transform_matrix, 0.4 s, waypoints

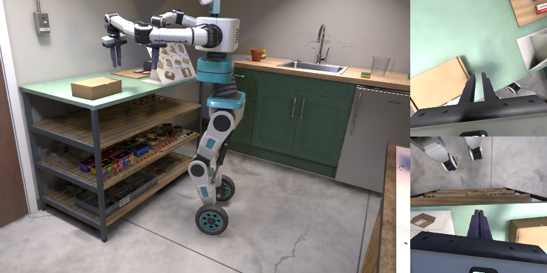R 403 33 991, 9 -2 -100, 48 88 2, 1. L 598 119 1003, 8 -26 -96, -54 -82 18, 19. Base. Camera -239 1819 1307, 16 -92 -37, -98 -19 5
right matrix: -0.871 0.482 0.091 0.403 0.482 0.876 -0.023 0.033 -0.091 0.024 -0.996 0.991; gripper: 0.001
left matrix: 0.840 -0.537 0.076 0.598 -0.503 -0.823 -0.263 0.119 0.204 0.183 -0.962 1.003; gripper: 0.019
base: 0.000 0.000 0.000

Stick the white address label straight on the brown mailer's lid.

right matrix: -0.532 0.839 -0.117 0.405 0.808 0.544 0.225 -0.078 0.253 0.025 -0.967 1.041; gripper: 0.012
left matrix: 0.684 -0.695 0.221 0.684 -0.652 -0.719 -0.242 0.198 0.327 0.021 -0.945 1.038; gripper: 0.030
